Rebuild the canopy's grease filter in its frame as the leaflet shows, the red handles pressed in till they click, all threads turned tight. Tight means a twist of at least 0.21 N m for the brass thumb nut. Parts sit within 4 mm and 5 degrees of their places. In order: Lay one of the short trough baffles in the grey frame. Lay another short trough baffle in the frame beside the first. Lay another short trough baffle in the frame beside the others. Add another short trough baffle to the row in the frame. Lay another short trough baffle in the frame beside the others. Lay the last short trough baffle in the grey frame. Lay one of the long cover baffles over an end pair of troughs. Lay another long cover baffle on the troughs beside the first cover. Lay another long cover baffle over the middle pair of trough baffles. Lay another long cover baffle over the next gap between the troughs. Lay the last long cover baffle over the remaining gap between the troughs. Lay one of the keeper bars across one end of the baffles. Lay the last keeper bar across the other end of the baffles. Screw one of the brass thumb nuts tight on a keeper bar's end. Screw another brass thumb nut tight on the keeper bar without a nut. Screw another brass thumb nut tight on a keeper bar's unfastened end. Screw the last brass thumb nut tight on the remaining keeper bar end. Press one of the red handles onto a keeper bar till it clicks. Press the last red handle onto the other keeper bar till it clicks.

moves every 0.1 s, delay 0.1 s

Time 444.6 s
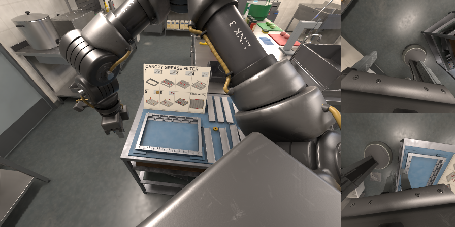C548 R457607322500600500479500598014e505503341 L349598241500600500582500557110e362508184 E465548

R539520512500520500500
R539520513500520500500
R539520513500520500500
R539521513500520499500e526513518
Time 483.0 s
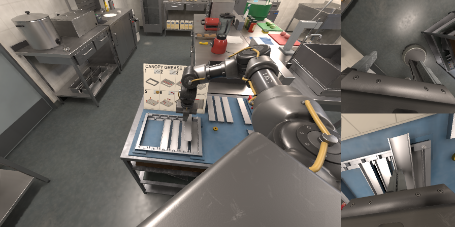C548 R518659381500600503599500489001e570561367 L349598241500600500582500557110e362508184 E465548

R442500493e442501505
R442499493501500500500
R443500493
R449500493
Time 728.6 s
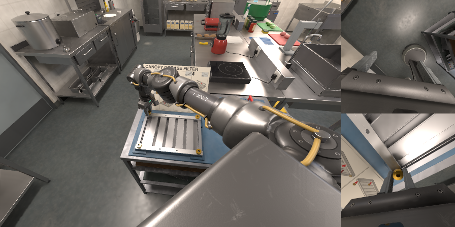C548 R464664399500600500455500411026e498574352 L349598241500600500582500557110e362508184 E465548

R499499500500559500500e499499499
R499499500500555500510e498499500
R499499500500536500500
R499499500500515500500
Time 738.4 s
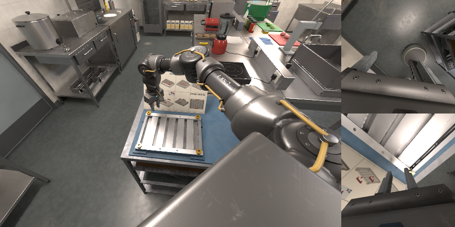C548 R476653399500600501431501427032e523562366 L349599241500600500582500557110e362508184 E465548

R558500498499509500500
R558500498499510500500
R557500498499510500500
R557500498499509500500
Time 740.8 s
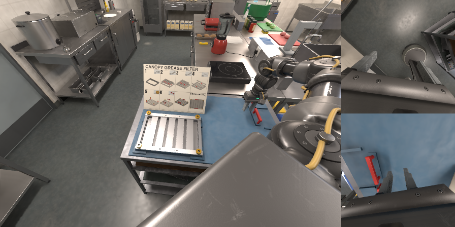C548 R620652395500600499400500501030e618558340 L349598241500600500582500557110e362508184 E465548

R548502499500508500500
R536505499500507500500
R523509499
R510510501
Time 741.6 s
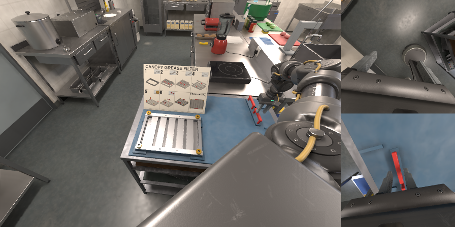C548 R639656395500600499401500511030e615562343 L349598241500600500582500557110e362508184 E465548

R500506502501500499500
R500514503
R500517502
R500516501
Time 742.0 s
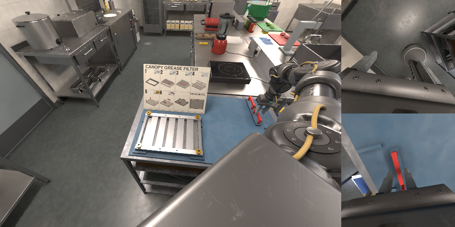C548 R639660395500600500401500511030e615563344 L349598241500600500582500557110e362508184 E465548

R500515501
R500513500
R500508500
hold
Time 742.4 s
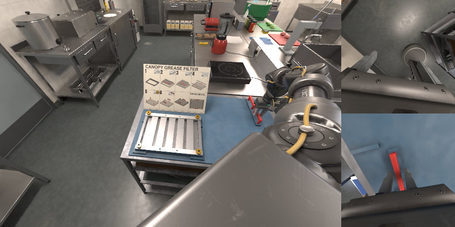C548 R639666395500600500401500511030e612567345 L349598241500600500582500557110e362508184 E465548

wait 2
R500500499500499500470
hold
R500500500500500500500
hold
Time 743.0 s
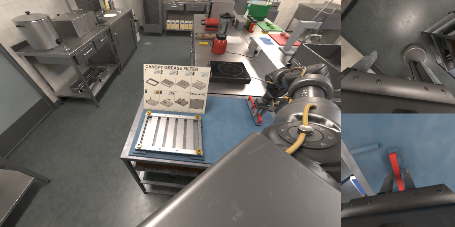C548 R639666395500600500401500511019e612567345 L349598241500600500582500557110e362508184 E465548

R500500500
hold
R500493499
R500480499
R499470500
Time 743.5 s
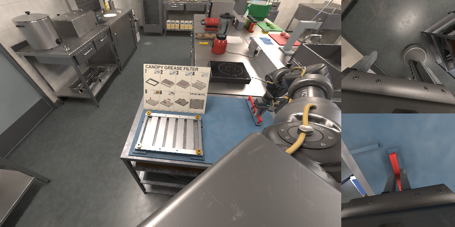C548 R639665395501600500401501511013e612567345 L349598241500600500582500557110e362508184 E465548

R495469499
R492476499500498500500
R490485499500495500500
R489493500500490500500
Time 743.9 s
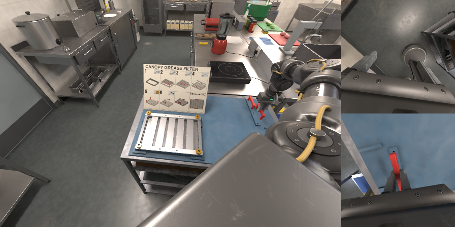C548 R638654396501600501401501510013e617561342 L349598241500600500582500557110e362508184 E465548

R488497500500486500500
R487498500499482500500
R485498499499481500500
R482498499500480500500
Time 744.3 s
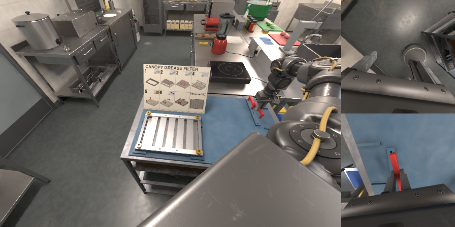C548 R633652395501600500400501492013e618559340 L349598241500600500582500557110e362508184 E465548

R481498499500480501500
R480499500500480501500
R480500500500480500500
R480500499500480500500
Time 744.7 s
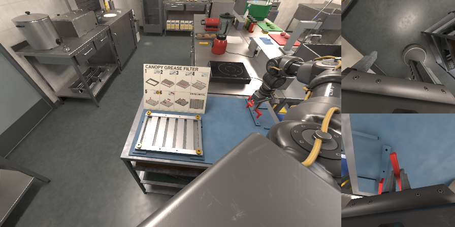C548 R626651395500600500406500467013e619558339 L349598241500600500582500557110e362508184 E465548

R479500499500480500500
R479500499500480500500
R479500499500480500500
R480499499500480500500
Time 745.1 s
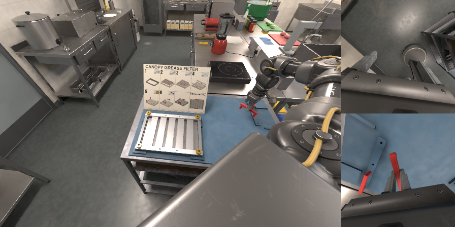C548 R617651395500600501421501439013e620558339 L349598241500600500582500557110e362508184 E465548

R480500499500480501500
R480500499500480501500
R480500499500480500500
R480499499500480500500e495496506 Le500500499
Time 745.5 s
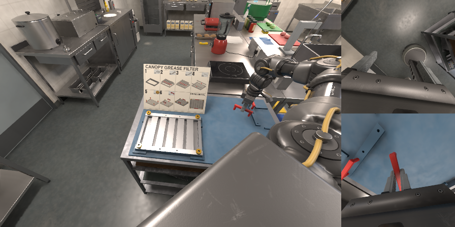C548 R609651395500600501442500419013e619558339 L349598241500600500582500557110e362508184 E465548

R479500499499480500500e493496506
R479499500500481500500
R480500499500480500500
R480499500500480500500
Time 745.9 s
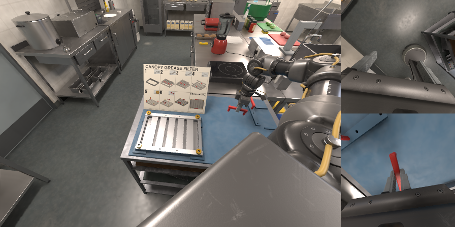C548 R600651394500600500467500406013e617557342 L349598241500600500582500557110e362508184 E465548

R480500499500480500500
R480500499500480500500
R480500499500480500500
R479500499500480500500
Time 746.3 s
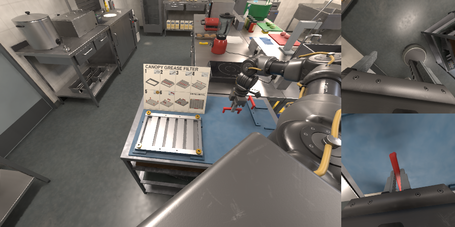C548 R592651394500600500496500400013e615557344 L349598241500600500582500557110e362508184 E465548

R479500499500480500500
R480499499500480500500
R480499499500480500500
R480500499500480500500
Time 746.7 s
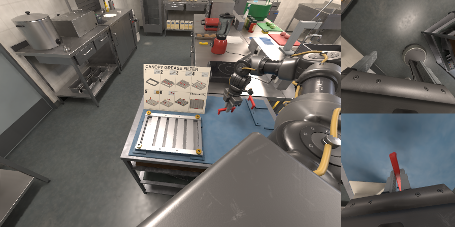C548 R584651394500600500521500402013e612557346 L349598241500600500582500557110e362508184 E465548

R480500499500480500500
R479500500500480500500
R480500500500480500500
R480500499500480500500
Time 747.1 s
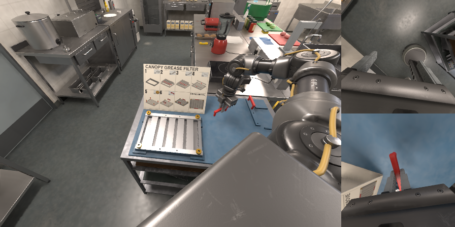C548 R576651394500600500548500412013e608557349 L349598241500600500582500557110e362508184 E465548

R480499499500480500500e489495509
R480499499500480500500
R479499500500480501500
R480500499500480500500
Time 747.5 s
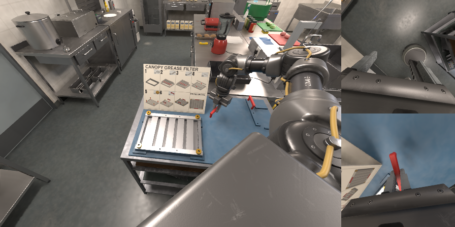C548 R567651394500600500573500432013e603556353 L349598241500600500582500557110e362508184 E465548

R480500499500480500500
R480500499500480500500
R479500499500480500500
R480499500500481500500
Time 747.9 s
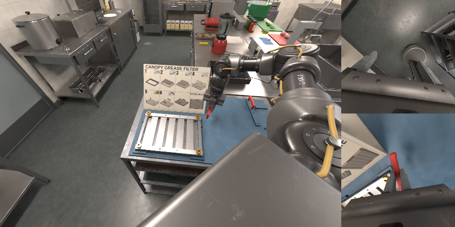C548 R558651393500600500590500456013e599556356 L349599241500600500582500557110e362508184 E465548

R480499499500480500500
R479500499500480500500
R479500499500480500500
R480500499500480500500
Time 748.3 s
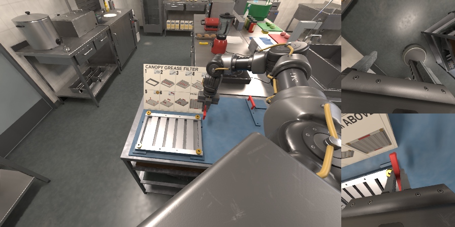C548 R550651393500600500599500483013e593555359 L349599241500600500582500557110e362508184 E465548

R480500499500480500500
R480500500500480500500e483495507
R480499500500480500500
R479499500500480501500
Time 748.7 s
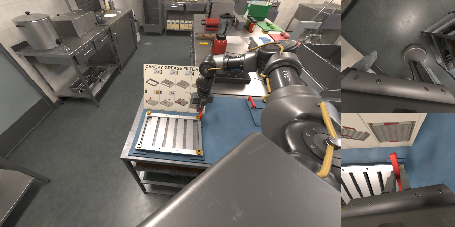C548 R542652393500600500599500512013e586555362 L349599241500600500582500557110e362508184 E465548

R480500499500480500500
R480500499500480500500
R480499499500480500500
R484499499500484500500
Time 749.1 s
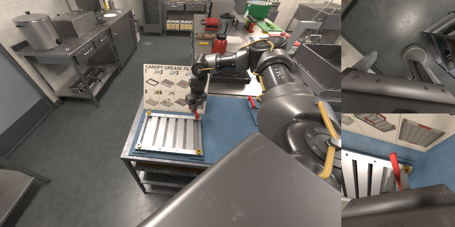C548 R533651393500600500592500540013e580554365 L349599241500600500582500557110e362508184 E465548

R492500500
R498500500
hold
hold
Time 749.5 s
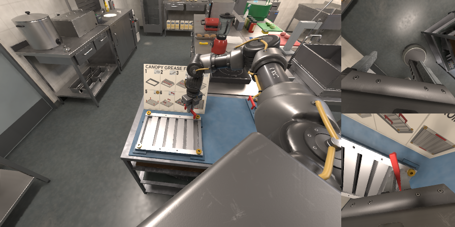C548 R529651393500600500585500552013e576553366 L349599241500600500582500557110e362508184 E465548

hold
R492500499500492500500
R484500499500484500500
R479500499500480500500
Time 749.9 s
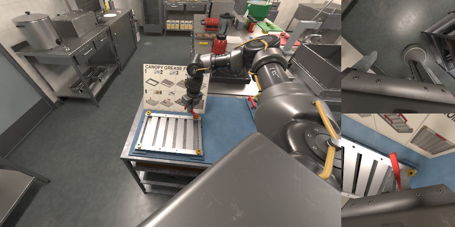C548 R529651392500600500585500553013e575553366 L349598241500600500582500557110e361508184 E465548

R479499500500479500500
R479499499500479500500
R480499499500480500500
R480500499500481500500
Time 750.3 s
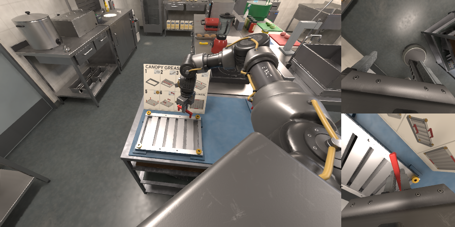C548 R520651392500600500564500577013e568553368 L349599241500600500582500557110e362508184 E465548

R480500500500480500500e479494503
R481500500500480500500
R483500500500480500500
R485501499500481500500
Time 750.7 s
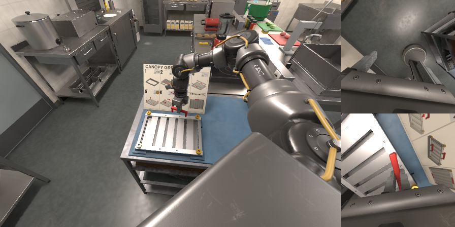C548 R512651392500600500540500592013e559551369 L349598241500600500582500557110e362508184 E465548

R487501499500482500500
R489502499500486500500
R490503500500490500500
R491508500
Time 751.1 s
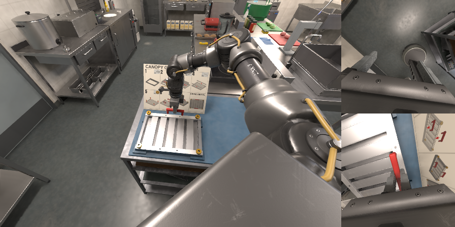C548 R506652392500600500516500599013e553551370 L349598241500600500582500557110e362508184 E465548

R492511500
R495509499
hold
hold
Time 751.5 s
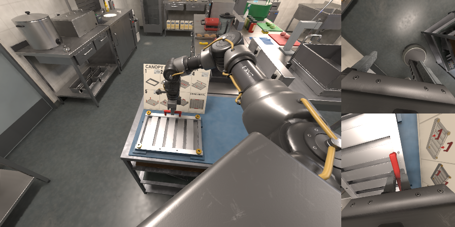C548 R503655392500600500511500599013e549553370 L349598241500600500582500557110e362508184 E465548

hold
R501500500
hold
R501501500
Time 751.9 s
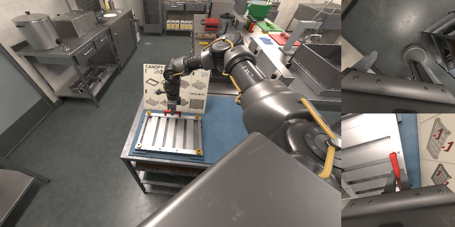C548 R503655392500600500511500599013e549553370 L349598241500600500582500557110e362508184 E465548

hold
hold
hold
R501500503
R501501506500499500500
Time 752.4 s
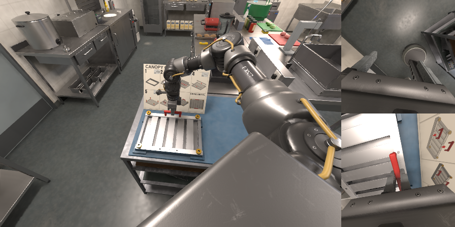C548 R503656392500600500512500599013e550553370 L349598241500600500582500557110e362508184 E465548

R501502508
R501502507
R501502504
R500503501
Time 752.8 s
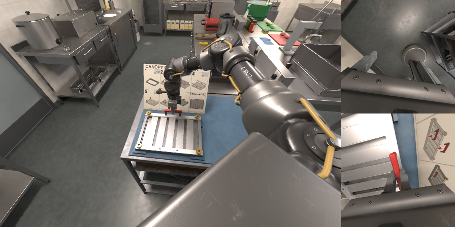C548 R504657395500600500511500599013e549554370 L349598241500600500582500557110e362508184 E465548

R500504500
R500504500
R500504500
R500504500
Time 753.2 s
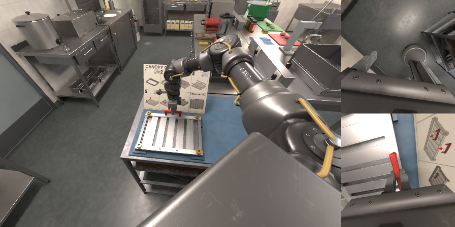C548 R503658395500600500511500599013e548555370 L349598241500600500582500557110e362508184 E465548

R500503500
hold
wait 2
R501503500
R501505500
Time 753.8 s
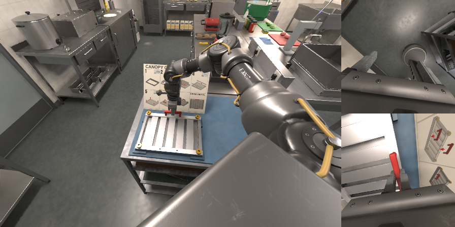C548 R503659395500600500511500599013e548556370 L349598241500600500582500557110e362508184 E465548

R501507500
R501509500500500500500
R501510500
R501511500
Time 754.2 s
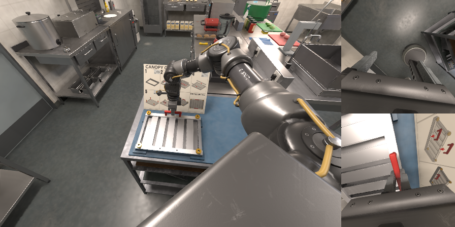C548 R503659396500600500511500599013e548556371 L349598241500600500582500557110e362508185 E465548

hold
hold
R501507500
R501503500
R501501500
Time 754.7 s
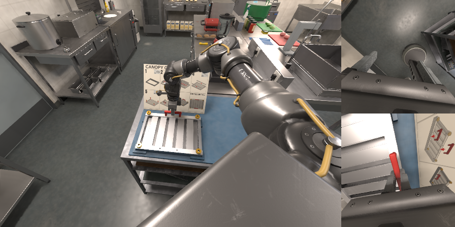C548 R503660396500600500511500599013e548556371 L349599241500600500582500557110e362508185 E465548

R501498500
hold
hold
R500499499
hold
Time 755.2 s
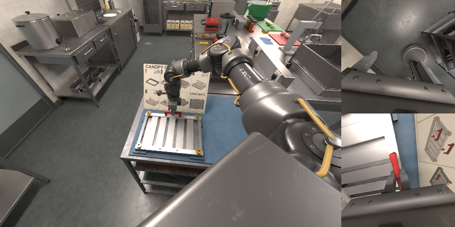C548 R503659395500600500511500599013e549556370 L349598241500600500582500557110e362508184 E465548

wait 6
R500499500500500500513
hold
hold
hold
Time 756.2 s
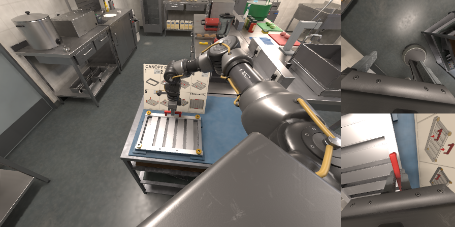C548 R503659395500600500511500599014e548556370 L349598241500600500582500557110e362508184 E465548

hold
R501493500
R501482500
R505476500
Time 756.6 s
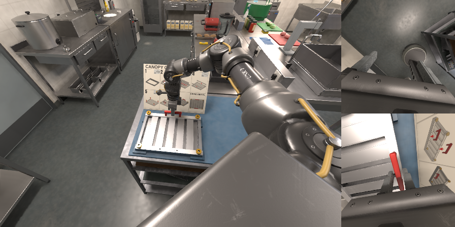C548 R503657395500600500511500599026e549555370 L349598241500600500582500557110e362508184 E465548

R510479501500501501500
R518486502500504501500
R524492504500508503504
R534497505501513504500
